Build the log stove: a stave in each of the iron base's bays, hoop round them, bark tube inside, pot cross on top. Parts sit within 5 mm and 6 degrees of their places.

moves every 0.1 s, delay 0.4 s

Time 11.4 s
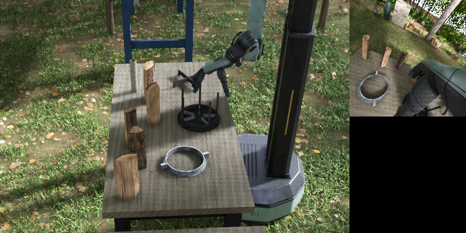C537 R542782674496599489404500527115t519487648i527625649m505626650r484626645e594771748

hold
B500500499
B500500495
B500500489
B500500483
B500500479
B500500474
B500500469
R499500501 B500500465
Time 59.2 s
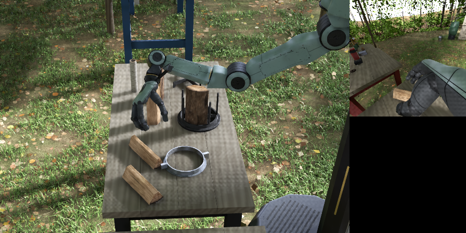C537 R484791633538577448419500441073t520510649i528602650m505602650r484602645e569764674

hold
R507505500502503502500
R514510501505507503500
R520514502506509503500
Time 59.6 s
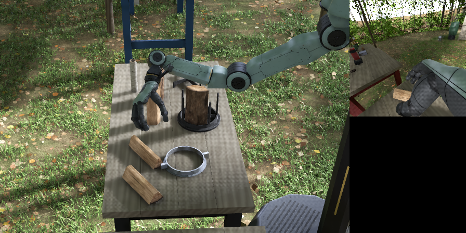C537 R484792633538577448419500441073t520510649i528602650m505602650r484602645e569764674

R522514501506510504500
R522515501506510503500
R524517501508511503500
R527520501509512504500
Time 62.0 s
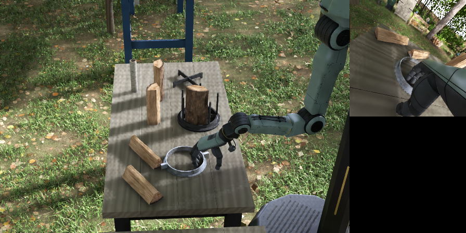C537 R540851636500600500404500527072t520510649i528602650m505602650r484602645e651810662

R528500493r500498501
R528500493i500497500
R521497494
R507492498i499497500r500498500
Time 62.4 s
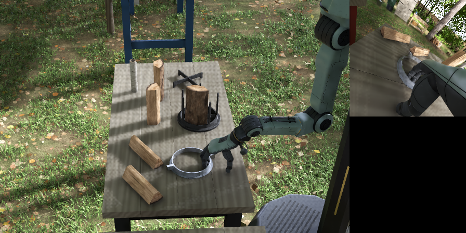C537 R552851633500600500404500527073t520510649i527603650m505602650r484603645e660810666

R498482500
R497469500
R493462502500498500500i500501500r500501500
R482466506500495500500
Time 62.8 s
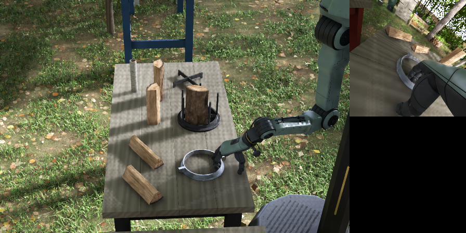C537 R562850630500600500404499527072t520510649i527601650m505602650r484602646e664809670

R469476509500491499500
R457487512501487499500
R450495515501486500500
R449498516500485501500
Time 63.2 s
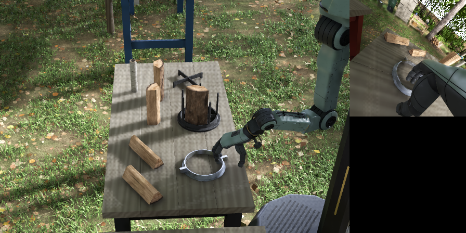C537 R559837631500600500403500525072t520510649i527600650m505602650r484602646e659810666

R450498516500485501500
R449499516500485501500
R449500515500485501500
R449500515500486501500
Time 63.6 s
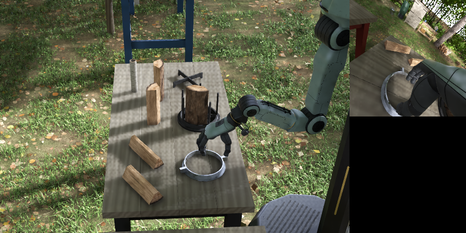C537 R540831637501600501400501505072t520510649i527601650m505602650r484602646e643809660

R449500515500486501500
R450500515500485501500
R451501515500485502500
R453502514500487501500
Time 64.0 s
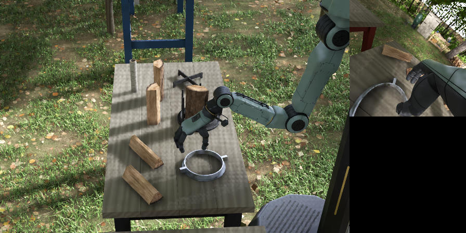C537 R517831644501600501402501482072t520510649i527601650m505602650r484602646e622805661

R457502513500488501500
R462502511500489501500
R467504509500490501500
R470506508500491501500
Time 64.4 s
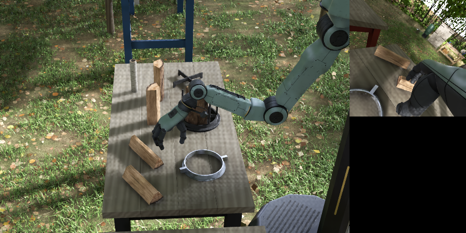C537 R495831651500600501408501460072t520510649i527601650m505602650r484602646e601795665

R477515506500493501500
R485524504500496501500
R493525501
R498518499500500501500
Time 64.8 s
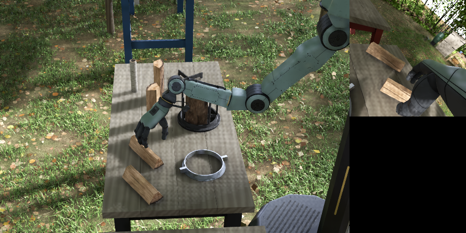C537 R479832656500600501417501445072t520510649i527601650m505602650r484602646e584782670

R501510499
R501504499
hold
hold
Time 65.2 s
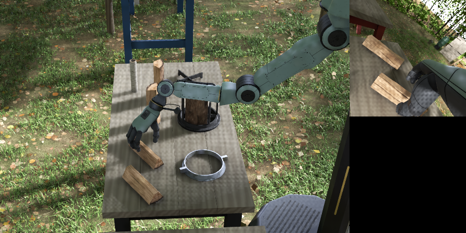C537 R472841658500600501420500440072t520510649i527601650m505602650r484602646e579777671

R514497510
R527494520
R533494525
R535494528
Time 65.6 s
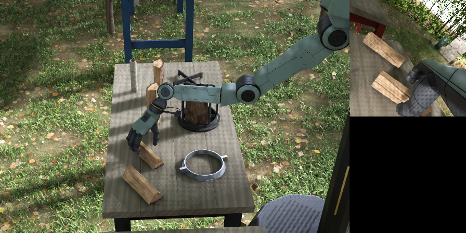C537 R473843658499600501420500440072t520510649i527601650m505602650r484602646e580778671

R537497529
R538500528i501500500
R534500525
R524495518
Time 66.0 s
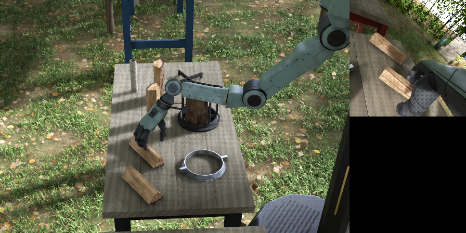C537 R484840666498600501420499440073t520510649i527602650m505602650r484602646e593789674

R514490509501500500500
R509490500502501503500
R507492492504502507500
R505494483506504512500
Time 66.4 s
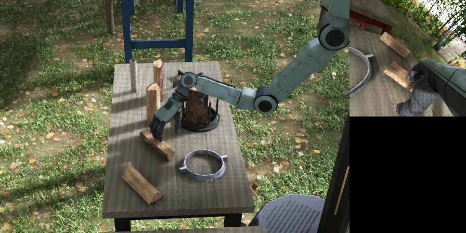C537 R499839678498600501420499441072t520510649i528602650m505602650r484602646e604796677

R503496476508504516500
R502498473509504517500
R502499472510504518500
R502499471511503518500
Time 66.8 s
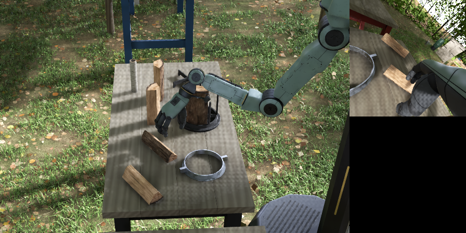C537 R502835677490599506418495442072t520510649i528602650m505602650r484602646e613801673

R501499472511502517500
R501499473511501516500
R501500477510501514500
R501500483508500510500
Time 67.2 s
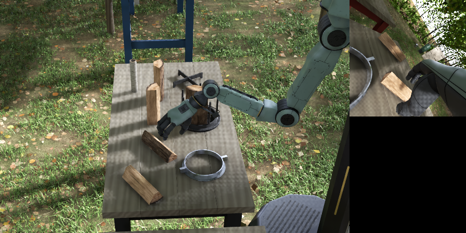C537 R502833665465591522418481446072t520510649i528602650m505602650r484602646e629807665

R500500489505500506500
R500501495502500503500
hold
hold
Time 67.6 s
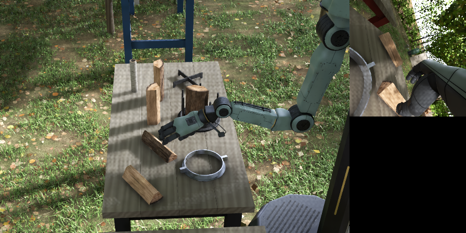C537 R502832655447577536422472444072t520510649i528602650m505602650r484602646e639809662

hold
R499508503
R497518505500499500500
R496522504
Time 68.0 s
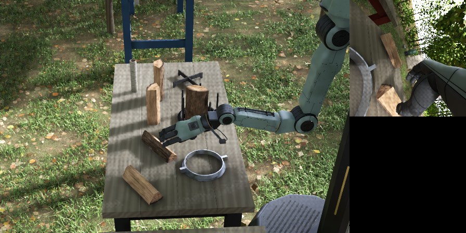C537 R502832653444573538423471443072t520510649i528602650m505602650r484602646e640809662

R495521504
R495521504
R495521503
R496519503
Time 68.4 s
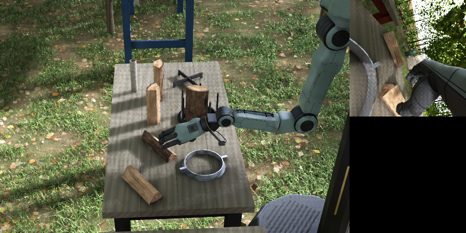C537 R501838654443573538424471442072t520510649i528602650m505602650r484602646e640809662

R497516502
R498509501
hold
Rt501500500
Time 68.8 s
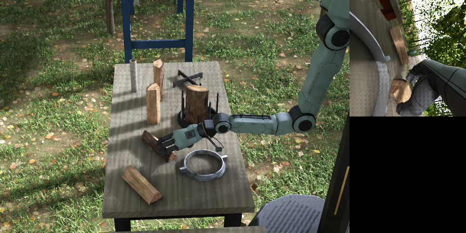C537 R498847656443573538424471442072t520510649i528602650m505602650r484602646e638809662

hold
Rt502502500i499498500m500498500r500499500
Rt502505500i499495500m500495500r500495500
Rt502508500i500492500m500492500r500492500
Rt501511500i500490500m500490500r500489500
Rt501511500i500489500m500489500r500489500
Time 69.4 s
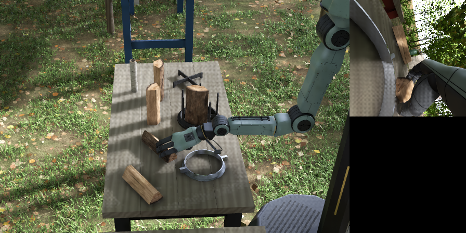C537 R498849656443573538424471442072t518511649i528602650m505602650r484602646e637809662

Rt501510500i500488500m500488500r500489500
Rt501497500i500496500m500488500r500489499
Rt501504499i500497499m500500499r500496499
Rt502517497i500493498m500499498
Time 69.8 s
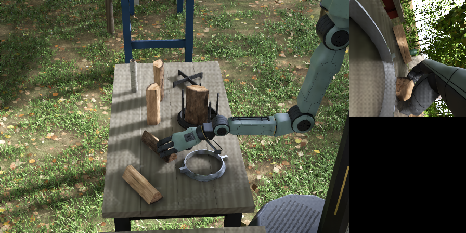C537 R498850656444573538424471442054t519519649i527593650m505592650r484593646e637809662

Rt503531494i500488497m500498497r500502500
R500499500499500499500t503530494i500485497m500494498
R499492501496500496500t502529493i499482496m500490497r500499500
R498483502492500494500i499481496r500498500
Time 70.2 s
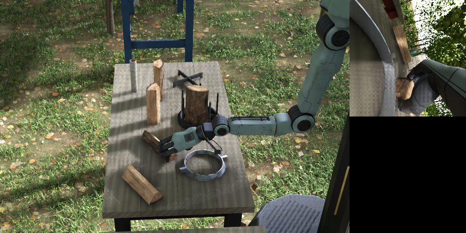C537 R498849656443573538424471442049t519519649i527588650m505586650r484582645e637809662

R497473504487500490500m500489498
R496467504483500487500
R495464505480500485500r500497499
R495464506479500484500
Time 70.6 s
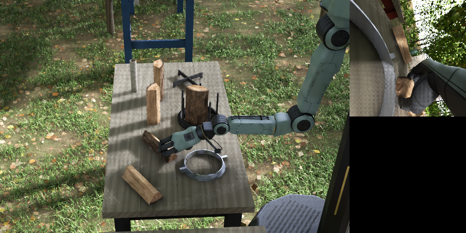C537 R498848656446577535423472443046t519523648i527590650m505588649r484584645e635808662

R494465508479500484500
R493468509479500483500
R492472510478501483500
R492475511478501483500
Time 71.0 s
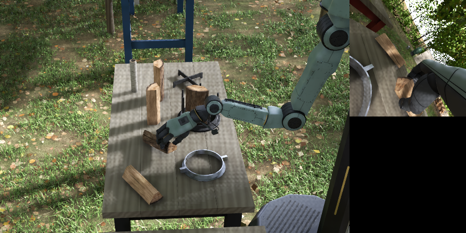C537 R497834657463592512417473451046t519523648i527589650m505588650r484582645e623805666

R492479512479500483500
R491483512479500483500
R491488512479500484500
R492492511480500485500
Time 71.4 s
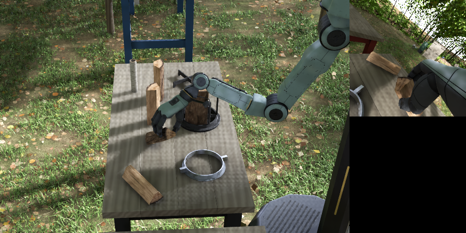C537 R495822660487597480411480459046t519523648i527589650m505587650r484582645e605797674

R493497510482501486500
R494500508483501487500
R496502506486500489500
R497503505490500491500t502516496i500488498m501492499r500498500
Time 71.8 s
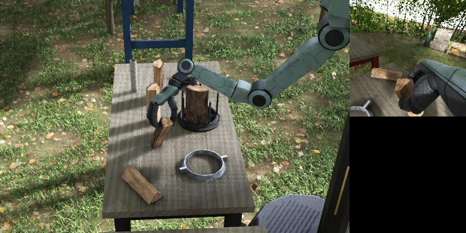C537 R492815664511586450408490463046t519523648i527589650m505587650r484581644e591786684

R498502503494501495500t501508499i500493499m500493499
R499501501t498481507i501510504m500503502r500501501
R500501500500500500500t498481507i501510504m500504503r500500501
Rm500505502
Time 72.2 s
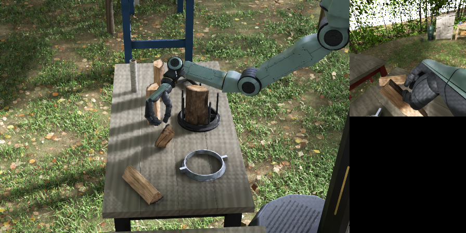C537 R490814666525568431407499464006t521549642i526571646m505578648r484580644e583776690

R500500500500500500500
hold
R500500498502500501500t500498500i500501500m500501500r500501500 B500500500
R500502493506502503500t500495500i500505500m500505500r500505500
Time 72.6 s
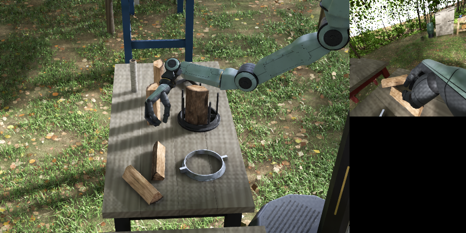C537 R490814667527564428406500465022t520536648i527578650m505578650r484580645e582775691

R501505488510504504500t500492500i500508500m500508500r500508500
R501506483514505505500t500490500i500511500m500511500r500510500
R500507481516506506500t500489500i500511500m500511500r500511500
R500508479518507507500t500488500i500511500m500511500r500511500
